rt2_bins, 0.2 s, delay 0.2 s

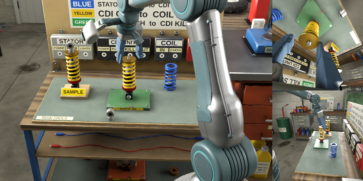R 611 140 207, 25 10 -96, -21 98 5, 68. Base. Camera -538 370 777, 83 -21 -52, -24 -97 0

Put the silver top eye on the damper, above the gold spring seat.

0 116 127 139 128 129 127 63 128 128 128
